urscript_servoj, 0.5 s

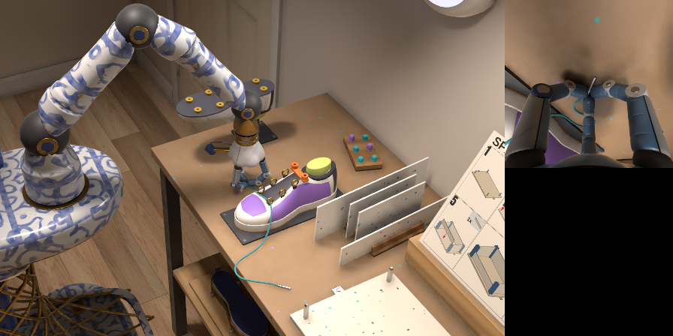R joints 8 37 -9 103 8 40 -54, 516 -120 -1, 1 -1 -100, 84 54 0, 5, tips 0 -10 133, 9 6 133, -9 5 133. Torso joints 467. Base. Camera -128 -1460 1313, 34 69 -65, 90 -43 2
servoj([0.1385, 0.6537, -0.1523, 1.7890, 0.1352, 0.7007, -0.9342])
rq_move(245)
set_thumb([0.000, -0.010, 0.133])
set_index([0.009, 0.006, 0.133])
set_middle([-0.009, 0.005, 0.133])
set_torso([0.467])
set_base([0.000, 0.000, 0.0000])

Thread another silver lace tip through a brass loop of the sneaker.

servoj([0.1390, 0.6599, -0.1511, 1.7889, 0.1358, 0.6971, -0.9352])
rq_move(250)
set_thumb([0.000, -0.013, 0.133])
set_index([0.011, 0.006, 0.133])
set_middle([-0.002, 0.002, 0.132])
